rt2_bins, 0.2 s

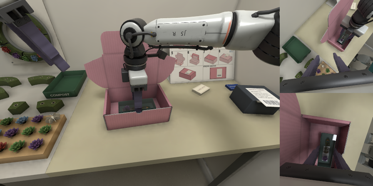R 485 -61 47, 0 0 -100, -100 1 0, 57. L 501 160 234, 24 -24 -94, -71 -70 0, 60. Base. Head -10 37. Camera 156 -15 363, 79 -14 -60, -17 -98 0

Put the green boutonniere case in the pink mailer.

0 129 128 114 128 128 128 150 128 128 128 128 128 128 136 128 128 128 128 128
